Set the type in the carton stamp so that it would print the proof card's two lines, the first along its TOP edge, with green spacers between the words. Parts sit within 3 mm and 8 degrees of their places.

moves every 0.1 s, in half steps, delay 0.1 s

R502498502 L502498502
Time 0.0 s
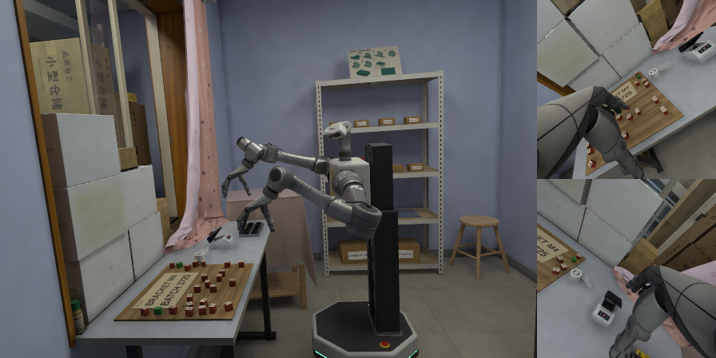C509 R455587685500600500400500509104t509490633i525612635m507613635r489613631e499545768 L482606590500600500600500491104t509510633i525388635m507387635r489387631e577591546

R502494502 L504494503
R504486501e499490496 L504484501e498486500
R504472501e498476498 L502472500e500472500
R504460503e498462498 L502458502e498460500
R504450503e500456498 L504450503e496454499
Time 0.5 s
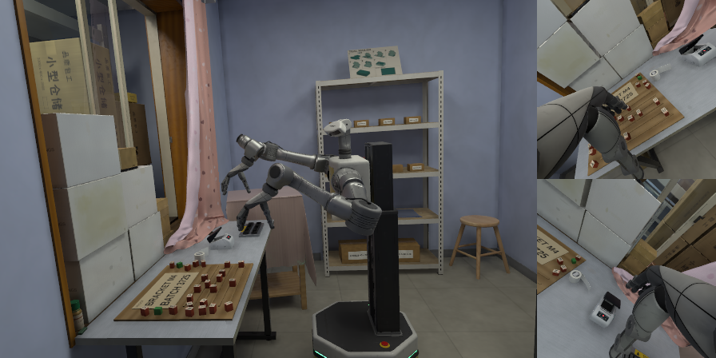C509 R455582685500600500400500509104t509490633i525612635m507613635r489613631e499542768 L482602590500600500600500491104t509510633i525388635m507387635r489387631e577588546

R502448502e501456496 L504448503e496454499
R502452502e499460496 L502452500e498456500
R502454502e499458496 L502452500e498454500
R502456500e499460496 L502454502e498456500
R504456503e499460496 L504456503e498458500
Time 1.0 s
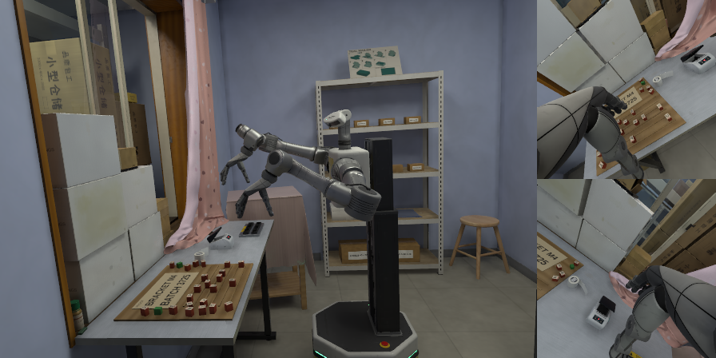C509 R455570685500600500400500509104t509490633i525612635m507613635r489613631e500530768 L482589590500600500600500491104t509510633i525388635m507387635r489387631e577576546

R504456503e498462498 L504456503e498458500
R504458503e498460498 L502456502e498458500
R502456500e499460496 L502456500e498456500
R502456502e499460496 L502456500e500458500
R504456503e499460496 L504456503e498456500
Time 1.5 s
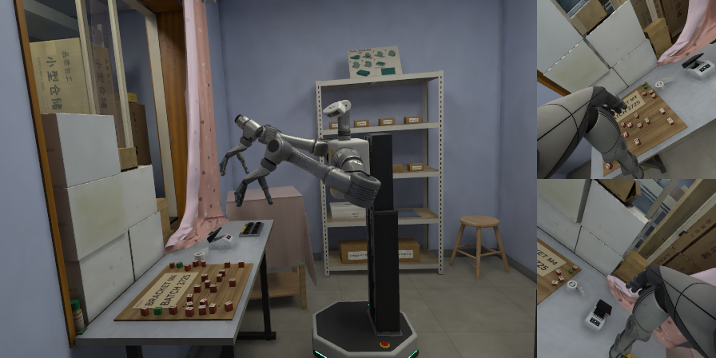C509 R455558685500600500400500509104t509490633i525612635m507613635r489613631e500518768 L482577590500600500600500491104t509510633i525388635m507387635r489387631e577564546

R504458503e498462498 L504458503e498458500
R504460503e499464496 L504460503e500460500
R502468502e498468498 L502468502e500466500
R502480500e496478497 L502478500e500476500
hold
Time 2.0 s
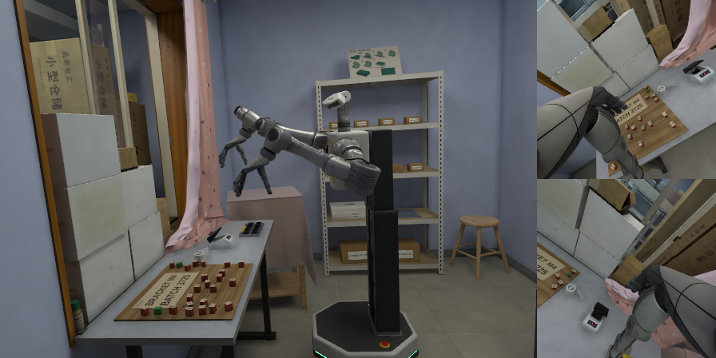C509 R455548685500600500400500509104t509490633i525612635m507613635r489613631e499508768 L482568590500600500600500491104t509510633i525388635m507387635r489387631e577554546

L504498503
hold
hold
hold
B502501497
R504498503 B508505487
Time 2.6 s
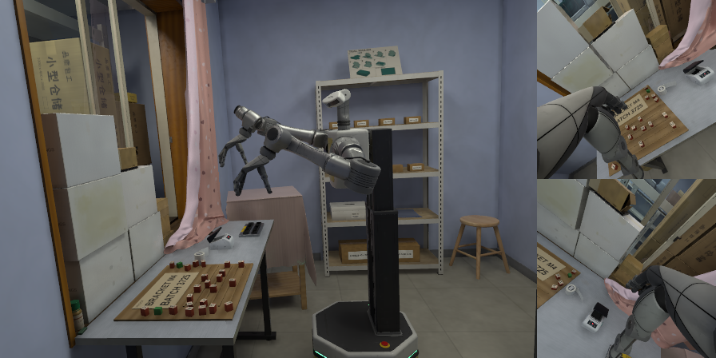C509 R455548685500600500400500509104t509490633i525612635m507613635r489613631e499506768 L482567590500600500600500491104t509510633i525388635m507387635r489387631e577553546

B518510471
B528516454
B536520442
B540522436
B541521435
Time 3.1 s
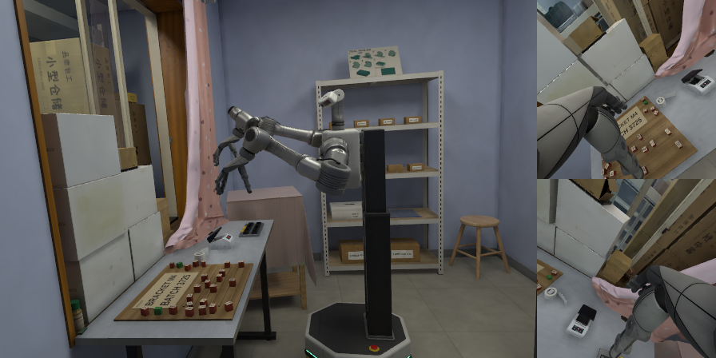C509 R442548700500600500402500522104t509490633i525612635m507613635r489613631e497507776 L457567602500600500598500478104t509510633i525388635m507387635r489387631e546553547

B538520439
B532517449
B523513462
B513507479
hold
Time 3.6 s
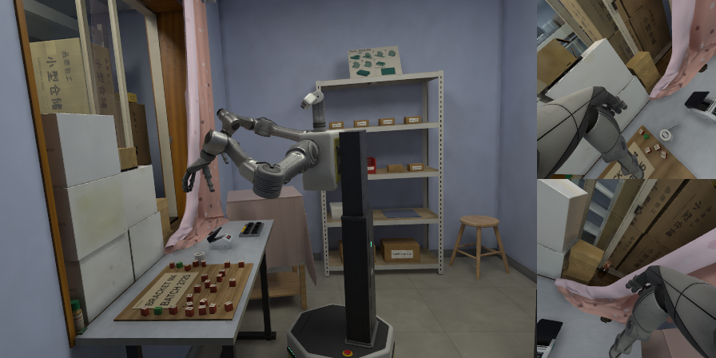C509 R426549727501600500409501541104t509490633i525612635m507613635r489613631e496506791 L420568629501600500591499459104t509510633i525388635m507387635r489387631e497553555

hold
hold
hold
hold
hold
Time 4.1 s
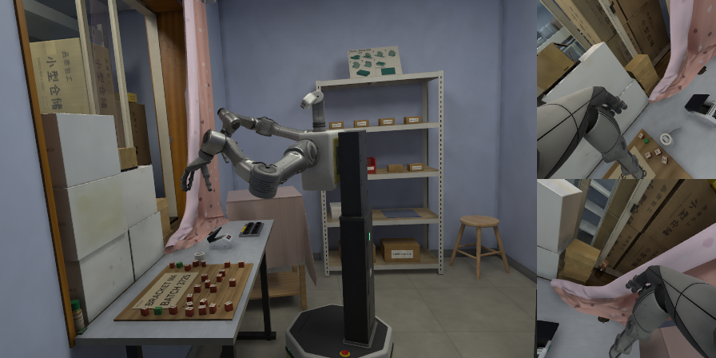C509 R426548728500600500409500542104t509490633i525612635m507613635r489613631e496506791 L420567630500600500591500457104t509510633i525388635m507387635r489387631e494553556

hold
hold
hold
Li499500500m500507500r500502500
Li496500500m499528494r499521500
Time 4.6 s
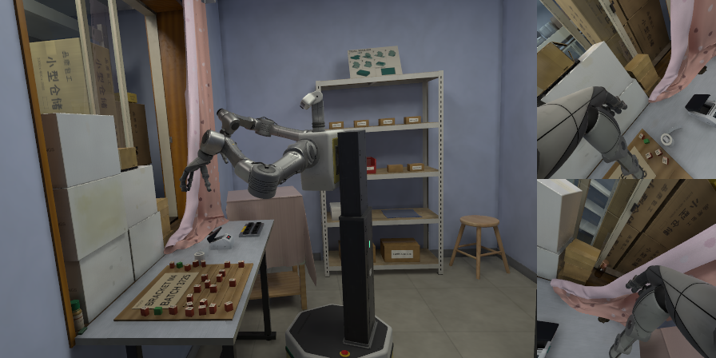C509 R426548728500600500409500542104t509490633i525612635m507613635r489613631e496506791 L419567630500600500591500458104t509510633i525388635m507387635r489387631e494553556

R502500502 Li493500500m499554474r499555485
Li493500500m500554451r500562458
Lm501532458r501542444
Lm501510474r502514458
Lm501501491r501502482
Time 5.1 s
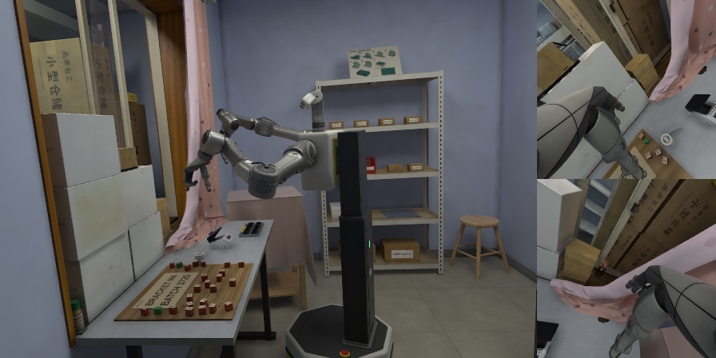C509 R426548728500600500409500542104t509490633i525612635m507613635r489613631e496507792 L419567630500600500591500458074t509510633i517388634m506451590r488455591e494553556

Lm500501495r501500495
Lr500500498
hold
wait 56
R507498503
R511498506
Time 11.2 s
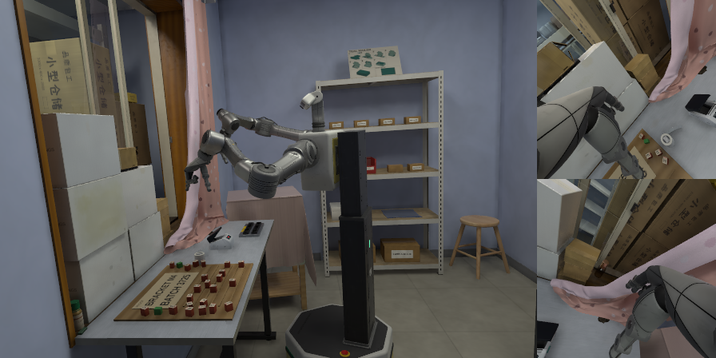C509 R426548728500600500409500542104t509490633i525612635m507613635r489613631e496507792 L419567630500600500591500458074t509510633i517388634m506453580r489456571e494553556

R522496515
R538492525
R554488537
R567488545
R576488551
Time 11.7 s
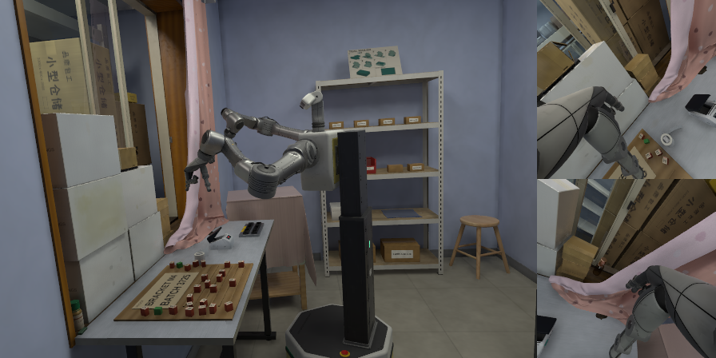C509 R433547733500600500409500542104t509490633i525612635m507613635r489613631e500506799 L419567630500600500591500457074t509510633i517388634m506453580r489456571e494553556

R579486553
R581486553
R581486555
R579486553
R579486553
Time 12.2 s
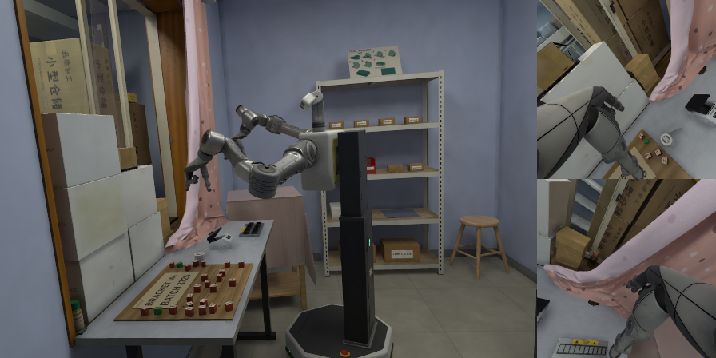C509 R453544748499600500409499542104t509490633i525612635m507613635r489613631e514504815 L419567630500600500591500457074t509510633i517388634m506453580r489456571e494553556

R581488555
R581486555
R581486555
R581486555
R579486553
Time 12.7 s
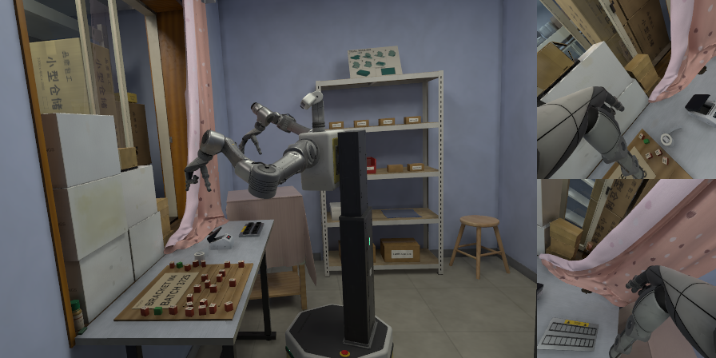C509 R473541762499600500409499542104t509490633i525612635m507613635r489613631e533502830 L419567630500600500591500457074t509510633i517388634m506453580r489456571e494553556

R579486553
R581488555
R581488555
R576486551
R572486548
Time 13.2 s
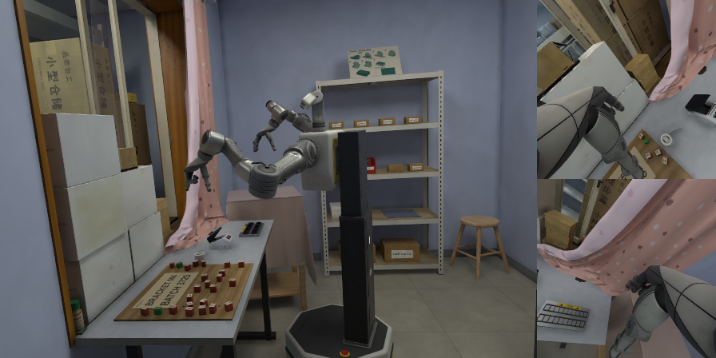C509 R494538777499600500409500542104t509490633i525612635m507613635r489613631e560503841 L419567630500600500591500457074t509510633i517388634m506453580r489456571e494553556

R560490540
R545492530
R527494518
R514498510
hold
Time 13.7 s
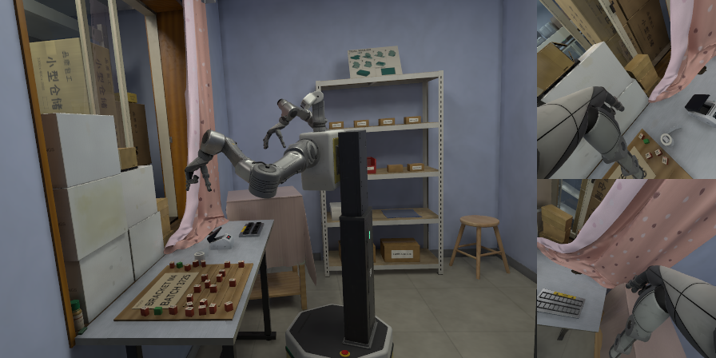C509 R508536786500600500409500542104t509490633i525612635m507613635r489613631e583503843 L419567630500600500591500458074t509510633i517388634m506453580r489456571e494553556

hold
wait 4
R504498499
hold
R504498501 L502498500
R504498501
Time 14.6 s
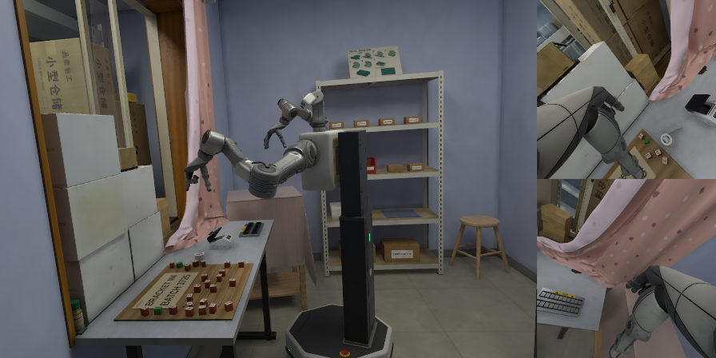C509 R508536786500600500409500542104t509490633i525612635m507613635r489613631e584503842 L419567630500600500591500458074t509510633i517388634m506453580r489456571e494553556

hold
hold
hold
L500502502500498498500
L499508506501496496500
L496514511501494494500
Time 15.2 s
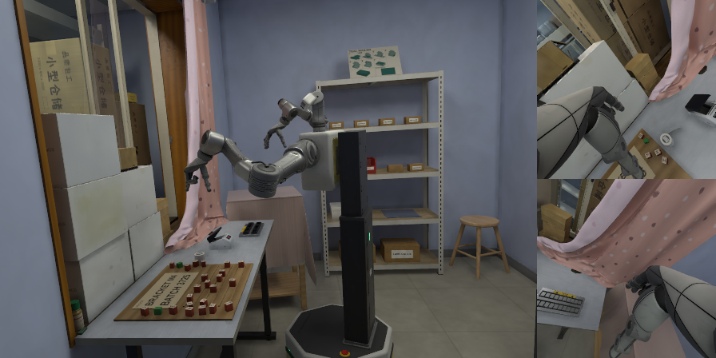C509 R508536787500600500409500542104t509490633i525612635m507613635r489613631e585503842 L419568630501600500591499458074t509510633i517388634m506453580r489456571e493552556

L492522513503490492500
L488532516502484490500
L486540516502480486500e479472507
L486546512502476484500e479462507
L485554506500472484500e477462509
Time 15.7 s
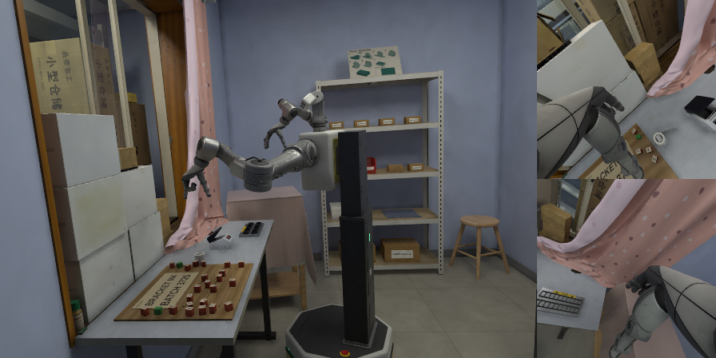C509 R508536787500600500409500542104t509490633i525612635m507613635r489613631e585503842 L415577634512599503595489471074t509510633i517388634m506453580r489456571e489548558

L483560496500466484500e475460512
L482562485498460484500e479456509
L483564468494456487500e483458509
L483566452492454489500e485456510
L484564434491450491500e489452510
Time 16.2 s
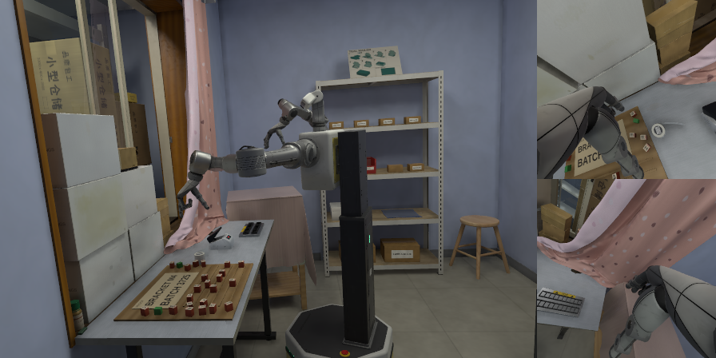C509 R508536787500600500409500542104t509490633i525612635m507613635r489613631e585503842 L411594630526596507596474507074t509510633i517388634m506453580r489456571e483536561

L488560417489444496500e495448509
L493552398488442500500e503448506
L499546383486442502500e508452503
L503536370486442504500e510456502
L510526363485442508500e514458502
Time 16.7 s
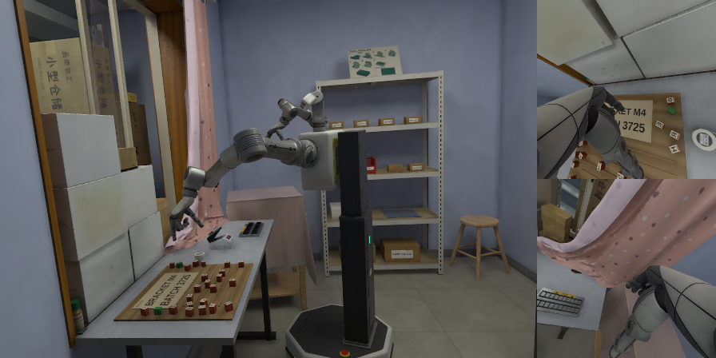C509 R508536787500600500409500542104t509490633i525612635m507613635r489613631e585503842 L408609604524596511578474557074t509510633i517388634m506453580r489456571e483522562

L518518360485444510500e520460499
L524510361485446510500e520466499
L531502366485450510500
L536498375486456512500
L538496389488462512500
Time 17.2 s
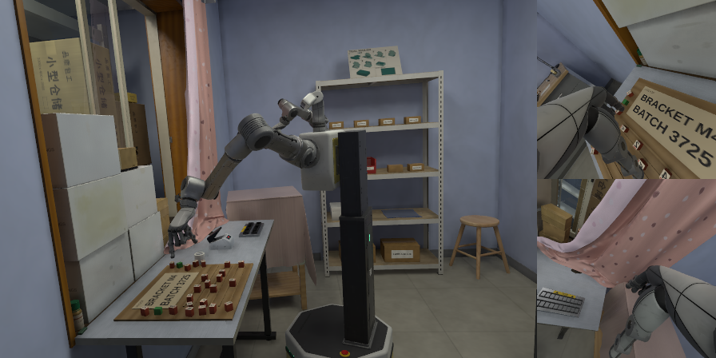C509 R508536786500600500409500542104t509490633i525612635m507613635r489613631e585503842 L413613566510599508542489590074t509510633i517388634m506453580r489456571e489510562

L536492404487466510500e521484495
L533490420489472508500
L528490441493480507500
L522494458495486505500
L511494480496492503500
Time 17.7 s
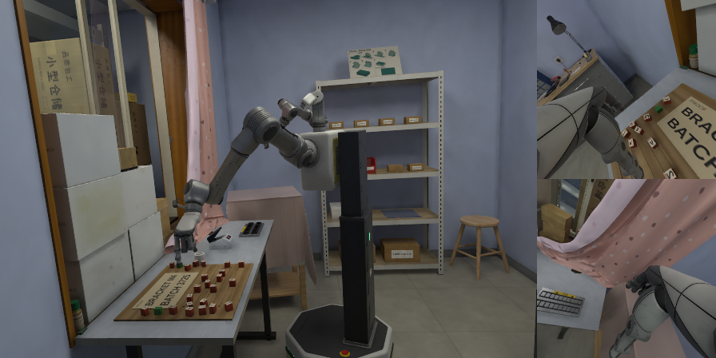C509 R508536786500600500409500542104t509490633i525612635m507613635r489613631e585503842 L421612544500600501518499598074t509510633i517388634m506453580r489456571e495504562

L505496495
hold
hold
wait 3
L505496503
hold
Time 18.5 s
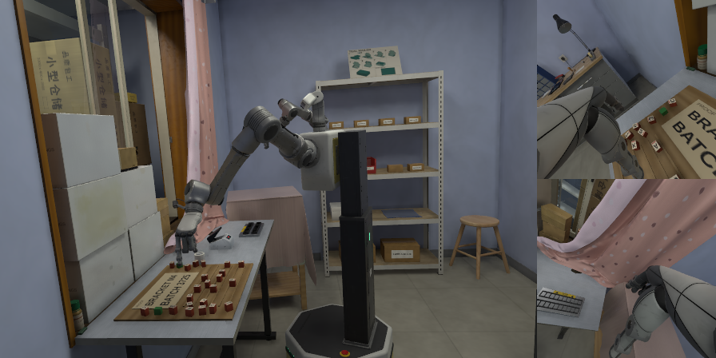C509 R508536786500600500409500542104t509490633i525612635m507613635r489613631e585503842 L422611542500600500515500599074t509510633i517388634m506453580r489456571e495504562

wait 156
Lt501497501i500505502
Lt501494501i500509502
L504496501500498500500t502491501i500512501
Lt502490500i500511500
L502498502500498500500t502491499i500509499
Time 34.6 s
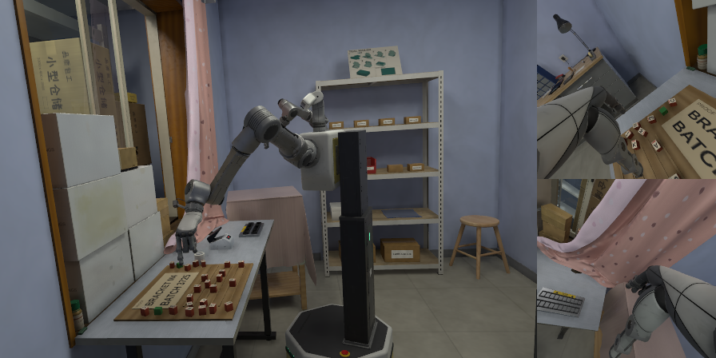C509 R508536786500600500409500542104t509490633i525612635m507613635r489613631e585503842 L422611542500600500515500599062t510504634i517398636m506453580r489456571e495504562

L502498502500498500500t502491500i500509500
L502498502500496500500t502491500i500509500
L502500502t502490500i500510500
L502506502500498500500t502489500i500511500
L502512502500498500500t502490500i500511500
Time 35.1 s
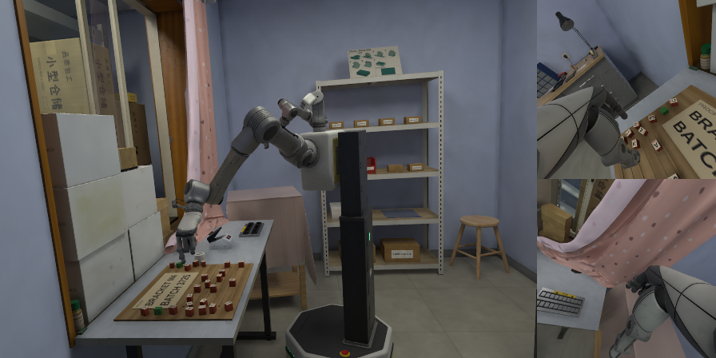C509 R508536786500600500409500542104t509490633i525612635m507613635r489613631e585503842 L422611543500600500512500599039t512489634i517413636m506453580r489456571e495504562

L502520502t501491500
L504528499500498500500t501493500i499505500
L504536499t501493500i499504500
L502540502500498502500t500493499i501512498m500500499r500500499
L502540502498496502500t500502500i500502500m500499500r500500501
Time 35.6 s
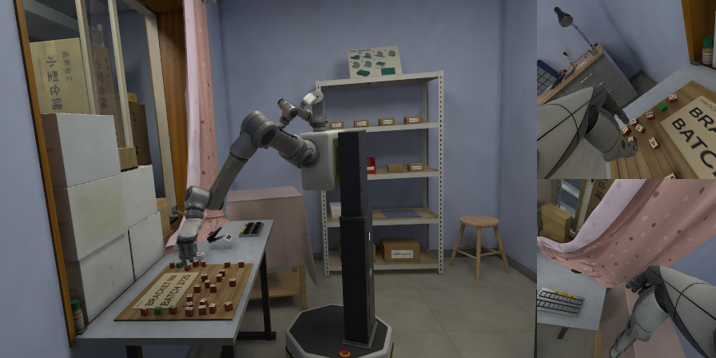C509 R508536786500600500409500542104t509490633i525612635m507613635r489613631e585503842 L422618543501600500511500599020t514475634i516424636m507453580r489456571e492509561

L502544502t500501500r500500501
L504544501500498500500t500500501
L504542501500498500500
L502540502500498500500
L502536500500498500500
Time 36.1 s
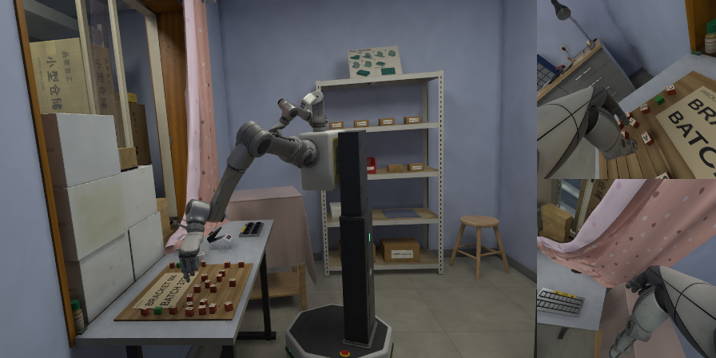C509 R508536786500600500409500542104t509490633i525612635m507613635r489613631e585503842 L422632543500600500508500600017t515473634i516427636m507453580r489456572e487519561

L504530501500496500500
L504526501
L502520502
L502514502
L502508502500498502500
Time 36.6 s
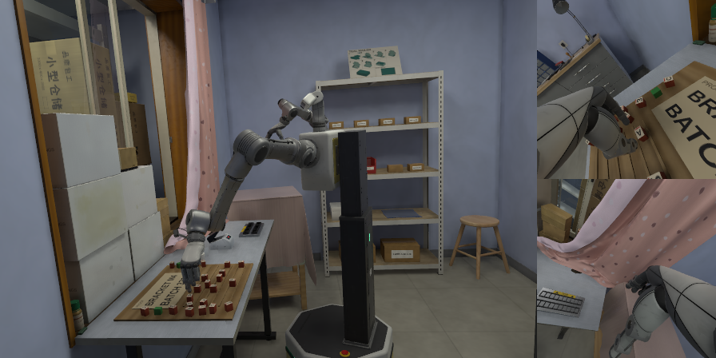C509 R508536786500600500409500542104t509490633i525612635m507613635r489613631e585503842 L423640543501600500506500600017t515473634i516427636m507453580r489456572e484523561

L502504500
hold
hold
L502498502
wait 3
L494506499498500500500e487512506
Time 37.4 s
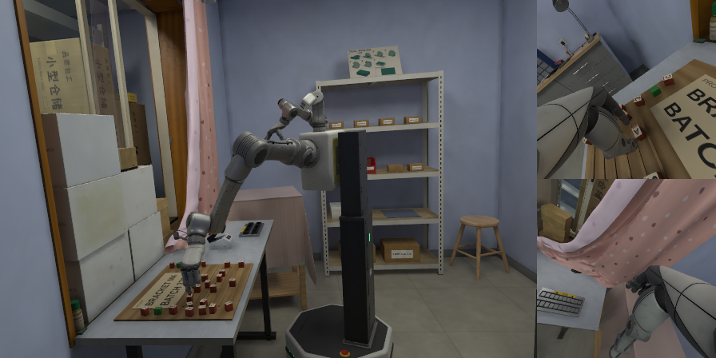C509 R508536786500600500409500542104t509490633i525612635m507613635r489613631e585503842 L422641543500600500505500600017t515473634i516427636m507453580r489456572e484525561

L488516498498498500500e481520509
L490522499
L500522500
L504518499
L502510502
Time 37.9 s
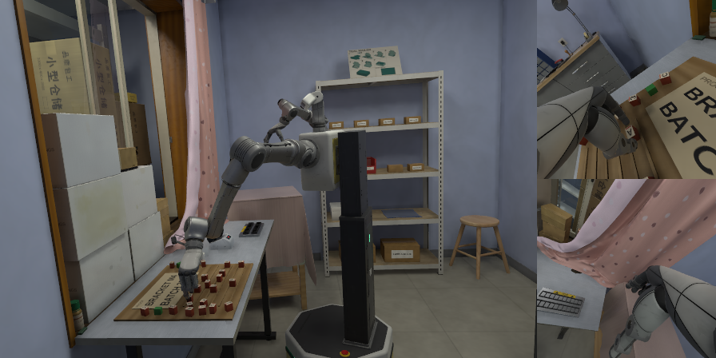C509 R508536786500600500409500542104t509490633i525612635m507613635r489613631e585503842 L420646542500600500504500600017t515473634i516427636m507453580r489456572e481529563

L502502502
hold
hold
Lt501495500i500505500
Lt501494500i500506500
Lt501494500i500506500
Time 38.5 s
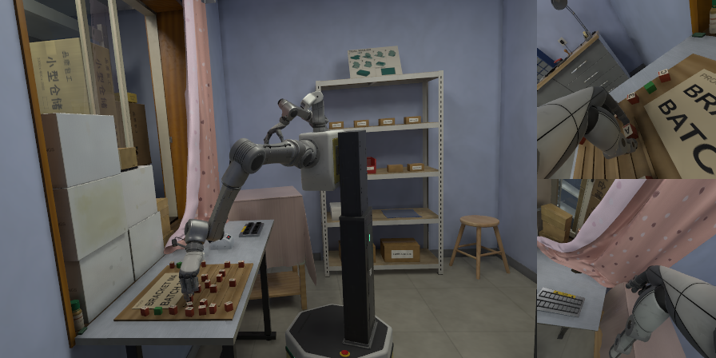C509 R508536786500600500409500542104t509490633i525612635m507613635r489613631e585503842 L420648542500600500504500600016t515471634i516427636m507453580r489456572e480530563

Lt501495500i501507500
Lt501495498i501506498r500500499
Lt501488496i502513495m500500497r500500497
Lt502480493i503519492
Lt502479493i503519493m500500497r500500497
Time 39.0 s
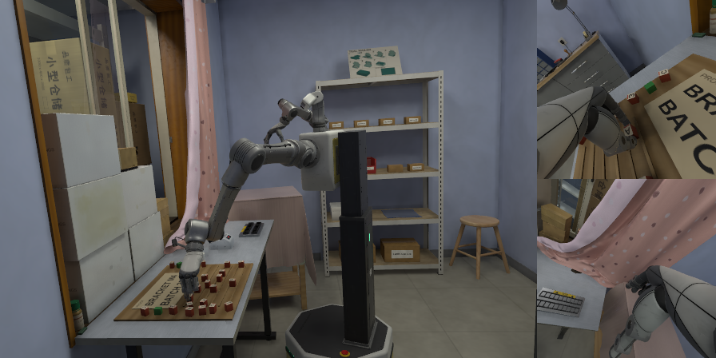C509 R508536786500600500409500542104t509490633i525612635m507613635r489613631e585503842 L420648542500600500504500600009t516468634i517433635m507452579r489456571e480530563

L502494500t502480494m500500497r500500497
L502486502t502480494m500500497r500500497
L502474502t502480494m500500497r500500497
L502462502t502480494m500500497r500499497
L503454508500504500500t502480493m500500497r500499497
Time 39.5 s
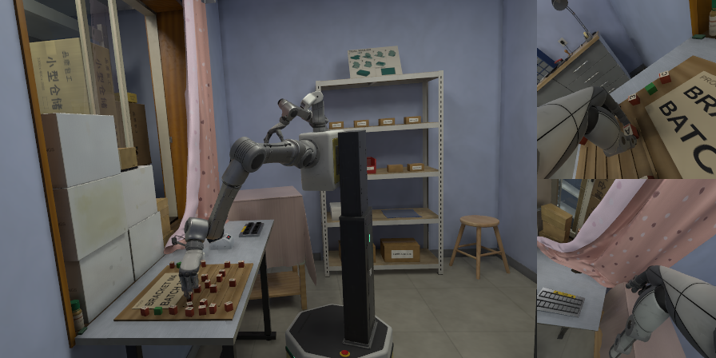C509 R508536786500600500409500542104t509490633i525612635m507613635r489613631e585503842 L420645543500600500504500600008t516467634i517434635m507452574r489456566e481528562

L507452517500510498500t502480493m500500497r500499497
L511456537498522498500t502480494m500500497r500499497
L517464562498536498500t502480494m500500497
L523476586498550498500t502480494m500499497r500499498
L527488603498560498500t502480493r500499499
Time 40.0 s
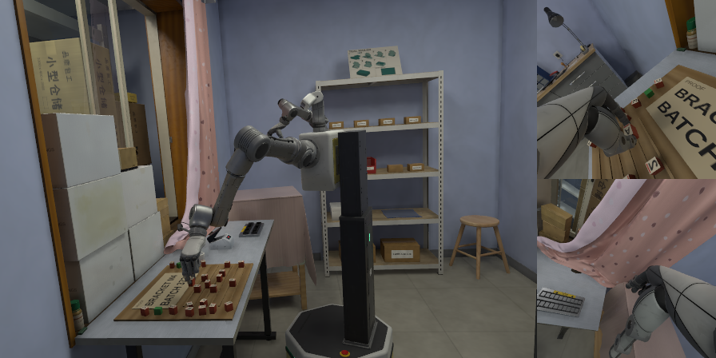C509 R508536786500600500409500542104t509490633i525612635m507613635r489613631e585503842 L422634550501600498521502598008t516467634i517433635m507452570r489455561e486519561

L531496613498566498500t502480493
L531500615498570498500t502480493
L531500617498570500500t502480494
L531500617498570500500t502481494
L531500617498570500500t502481494
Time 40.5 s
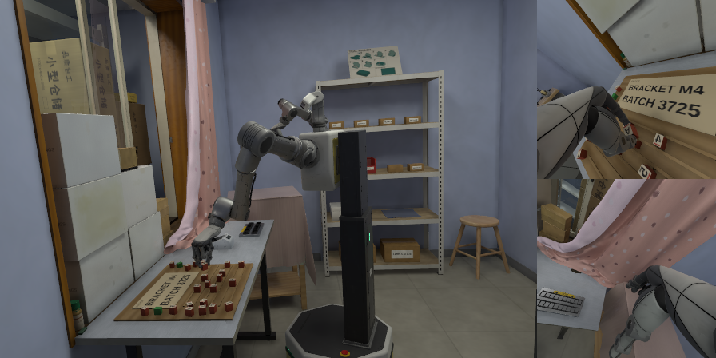C509 R508536787500600500409500542104t509490633i525612635m507613635r489613631e585503842 L429633580500600494573505568008t516467634i517433635m507451568r489454560e489516561

L531500617498570502500t502480494
L533502616498570502500t502480494
L533502616498570502500t502480494
L531500615498570502500t502480493
L531500615498570502500t502480493e481530505
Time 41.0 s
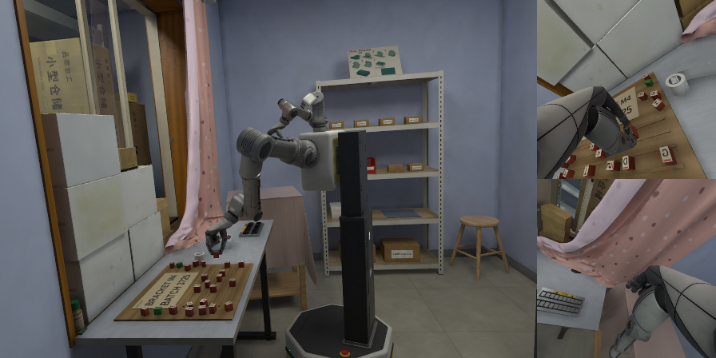C509 R508536787500600500409500542104t509490633i525612635m507613635r489613631e585503842 L436633611493599492599508510008t516467634i517433635m507451568r489454560e487522560

L533500614500570502500t502480493e477532509
L531500615501570504500t502480494e475536510
L531502615501570504500t502480494e470540515
L531502613501570504500t502480494
L531500613501570504500t502480493
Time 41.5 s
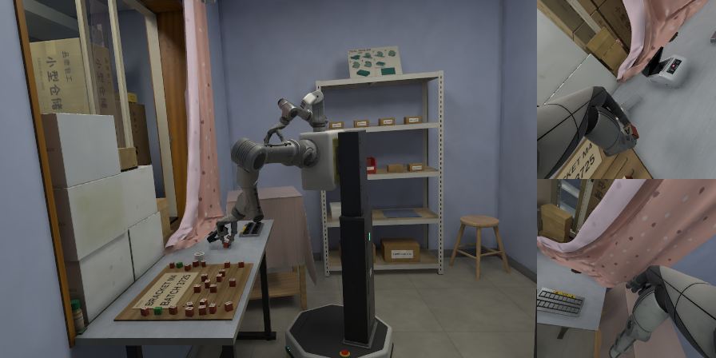C509 R508536787500600500409500542104t509490633i525612635m507613635r489613631e585503842 L444633642486599496585510448008t516467634i517433635m507451568r489454560e481531562

L531500615503570504500t502480493
L529500615503570504500t502480493
L529500613503570504500t502480494
L529498615504570501500t502480494e429524565
L529498613504570501500t502480494e419514585
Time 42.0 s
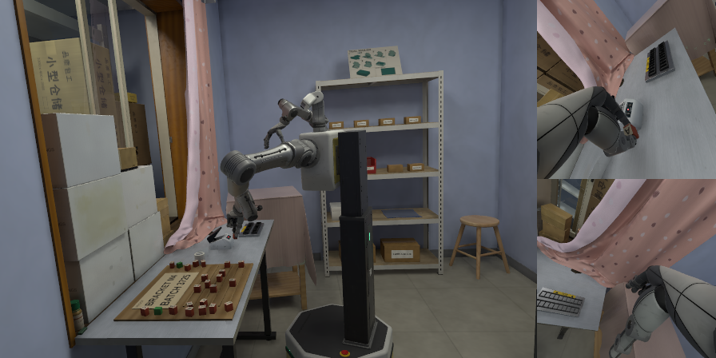C509 R508536787500600500409500542104t509490633i525612635m507613635r489613631e585503842 L451633673483598507536513408008t516467634i517433635m507451568r489454560e469542571

L529498615505570503500t502480493e414504600
L529500615505570503500t502480493
L527500613504570501500t503480493
L527498613504570501500t503480494
L527498615504570501500t503480494
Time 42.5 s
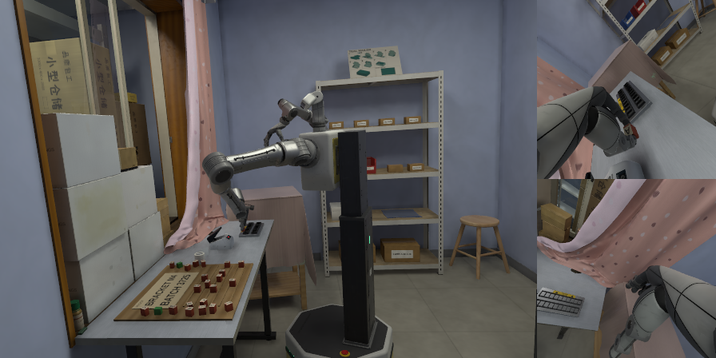C509 R508536787500600500409500542104t509490633i525612635m507613635r489613631e585503842 L458633704489597520472517405008t516467634i517433635m507451568r489454560e446542598

L525498614504570499500t503480494
L525496614504570499500t503480493
L527496613504568499500t503480493
L527498613504568499500t503480493
L527498613504568499500t503480494
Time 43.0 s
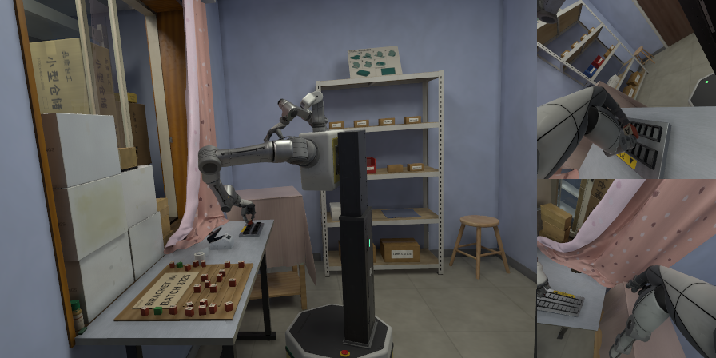C509 R508536787500600500409500542104t509490633i525612635m507613635r489613631e585503842 L465633736505596527420520443008t516466634i517433635m507451568r489454560e434538642

L526498609504566497500t503480494
L524498606504564497500t503480494
L521498590504554497500t503480493
L516498568502540500500
L510500541502526500500
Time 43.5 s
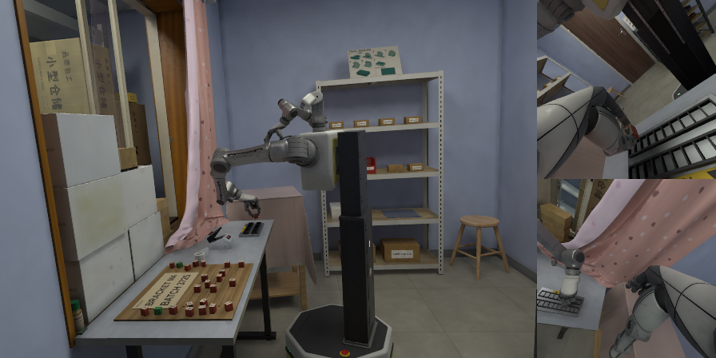C509 R509536787500600500409500542104t509490633i525612635m507613635r489613631e585503842 L472633765522595522403523498008t516467634i517433635m507451568r489454560e443544686

L507502519502514500500
L503508506
L500514500500500502500
L502516498
L501512496
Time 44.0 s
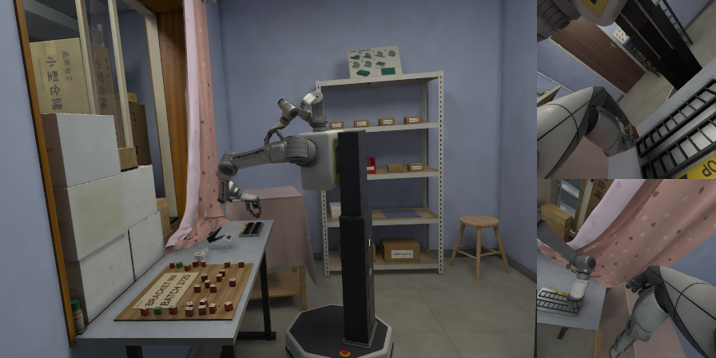C509 R508536787500600500409500542104t509490633i525612635m507613635r489613631e585503842 L474636771525595519403523511008t516466634i517433635m507451568r489454560e449550696

L501508496
L499504496
hold
L502500498
hold
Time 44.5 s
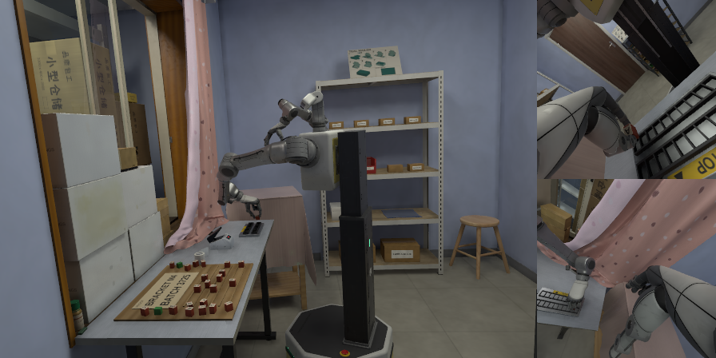C509 R509536787500600500409500542104t509490633i525612635m507613635r489613631e585503842 L473637771525595519403523511008t516466634i517433635m507451568r489454560e449551696

L502498498
hold
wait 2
L501498494
L501498492
hold
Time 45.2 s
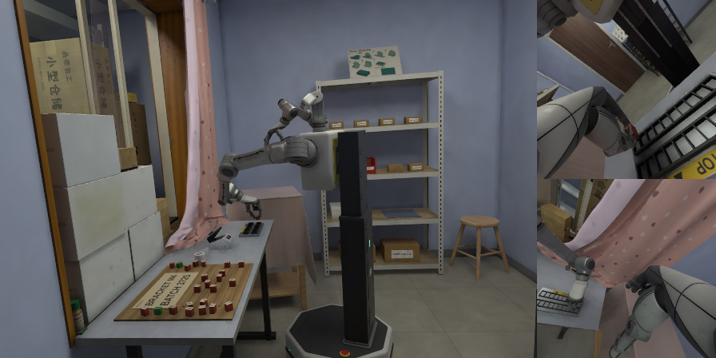C509 R509536787500600500409500542104t509490633i525612635m507613635r489613631e585503842 L474638771525595519403523511008t516466634i517433635m507451568r489454560e449551696

hold
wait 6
L500508498500502500500
L498520500498502500500
L500522502
L504514501
